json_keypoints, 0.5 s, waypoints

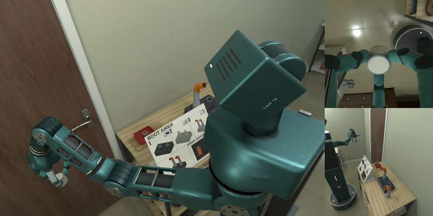R 405 -499 404, 0 0 -100, -76 65 0, 33, tips 0 -25 152, 21 12 152, -23 13 152. Base. Camera 346 115 1009, -47 -64 -61, -75 65 -11
{"arm": {"points": [404.9, -499.1, 523.9, 424.9, -516.6, 403.9, 384.7, -481.9, 403.9], "thumb": [0.0, -24.6, 151.7], "index": [20.6, 11.9, 151.6], "middle": [-22.6, 13.0, 151.7]}, "base": [0.0, 0.0, 0.000]}

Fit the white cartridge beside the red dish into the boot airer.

{"arm": {"points": [404.7, -498.9, 524.2, 419.2, -511.5, 404.3, 390.1, -486.4, 404.2], "thumb": [-1.0, -11.6, 146.7], "index": [1.6, 3.9, 142.6], "middle": [-5.6, 1.0, 143.7]}, "base": [-65.8, -1.0, 0.017]}
